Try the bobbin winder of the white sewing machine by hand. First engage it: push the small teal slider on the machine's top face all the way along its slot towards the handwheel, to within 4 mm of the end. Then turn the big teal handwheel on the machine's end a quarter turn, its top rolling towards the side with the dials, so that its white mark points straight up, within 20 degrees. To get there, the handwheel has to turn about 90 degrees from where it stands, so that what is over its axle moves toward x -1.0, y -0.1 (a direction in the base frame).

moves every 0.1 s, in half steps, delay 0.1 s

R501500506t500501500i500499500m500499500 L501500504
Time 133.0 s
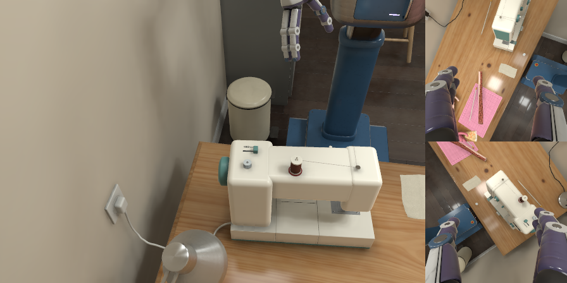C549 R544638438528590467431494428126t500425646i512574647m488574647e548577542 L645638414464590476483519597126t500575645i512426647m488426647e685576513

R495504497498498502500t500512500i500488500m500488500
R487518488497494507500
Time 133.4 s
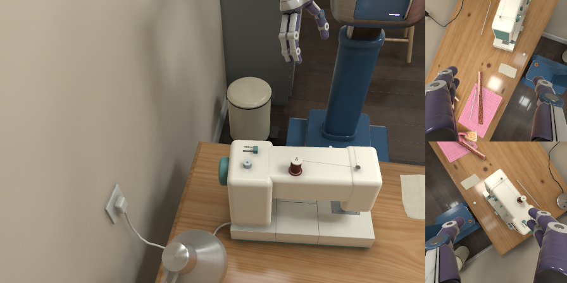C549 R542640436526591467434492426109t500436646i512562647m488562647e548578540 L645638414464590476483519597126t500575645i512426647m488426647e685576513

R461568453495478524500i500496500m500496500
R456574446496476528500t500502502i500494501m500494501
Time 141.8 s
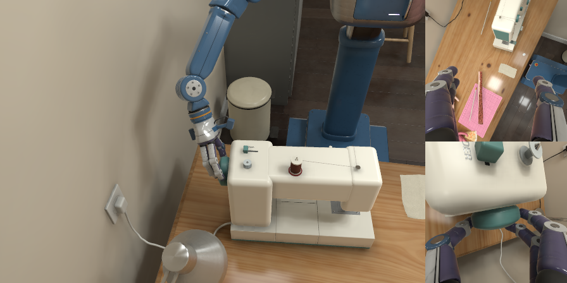C549 R487716408527577442477447419061t500455645i512545647m488523644e511629505 L645638414464590476483519597126t500575645i512426647m488426647e685576513

R502500510460500506500t500506500m500504501
R502502510460502506500t500510500i500486499m500498500
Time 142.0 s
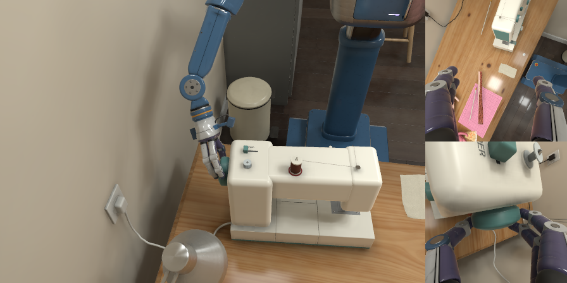C549 R487716408526568432478435427066t500454645i512545647m488530646e508629509 L645638414464590476483519597126t500575645i512426647m488426647e685576513

R502502508458502505500t500516499i500482498m500493499
R502502508458500505500t500518498i500481498m500493498
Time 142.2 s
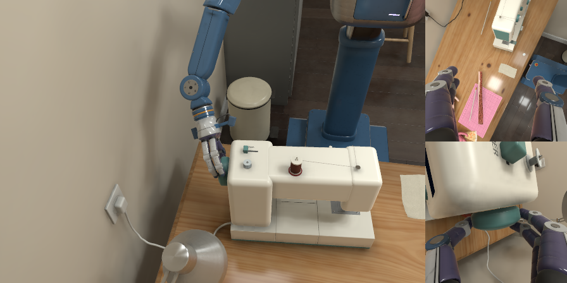C549 R487717408524556421480423439065t500455645i512545647m488529646e505630512 L645638414464590476483519597126t500575645i512426647m488426647e685576513

R502502508459500507500t500517498m500495499
R501502506459500507500t500515499i500482499m500497500
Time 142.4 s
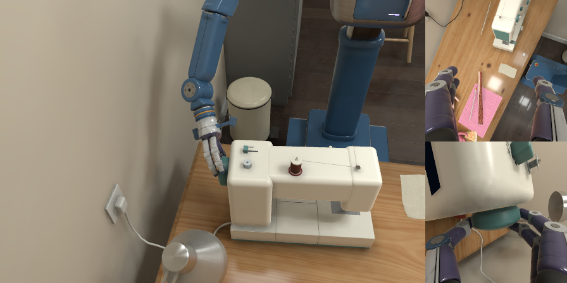C549 R487717408524545414481415451064t500455645i512545647m488527645e504633512 L645638414464590476483519597126t500575645i512426647m488426647e685576513

R501502506459500507500t500513499i500483498m500500501
R501500506459500507500t500511500i500484499m500502501
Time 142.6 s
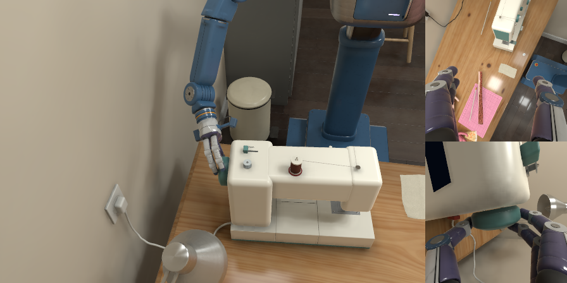C549 R487717409523533408483409463063t500455645i512545647m488526645e503637511 L645638414464590476483519597126t500575645i512426647m488426647e685576513

R501500506459500507500t500510500i500485499
R501500504459500507500t500509500i500486499m500503501
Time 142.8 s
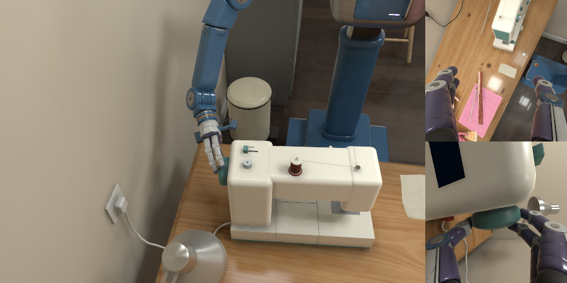C549 R487717409522523405484405473064t500455645i512545647m488526645e503640511 L645638414464590476483519597126t500575645i512426647m488426647e685576513

R501500504460500506500m500503500
R503500503460500506500t500511499i500484499m500501500
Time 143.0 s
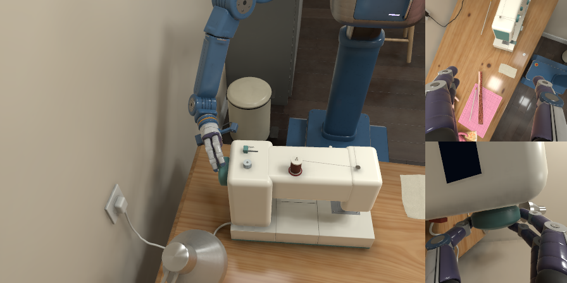C549 R487717408522506403486401491065t500454646i512545647m488528646e505649506 L645638414464590476483519597126t500575645i512426647m488426647e685576513

R503500503459500507500t500513499m500498499
R503500503458500505500t500515498i500483498m500496499
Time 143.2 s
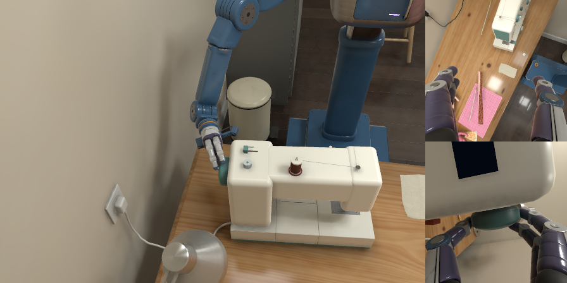C549 R487717408522496403488401501065t500454646i512544647m488529646e506652505 L645638414464590476483519597126t500575645i512426647m488426647e685576513

R503500503460500504500
R503498505464500506500t500514499m500498500
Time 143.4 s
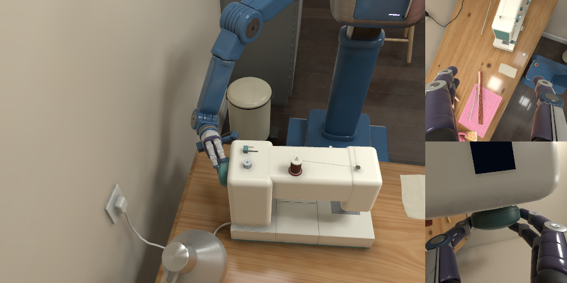C549 R487717408523479405489402519064t500455645i512545647m488527645e511667502 L645638414464590476483519597126t500575645i512426647m488426647e685576513

R506494507473500506500t500513499i500483498m500501500
R508492509482502504500t500511500i500485499m500503501
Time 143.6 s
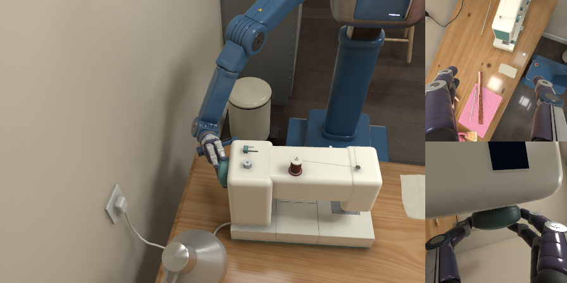C549 R487718408523470407491405528063t500455645i512545647m488526645e512672502 L645638414464590476483519597126t500575645i512426647m488426647e685576513

R508492510492502502500t500509500i500486499m500504501
hold
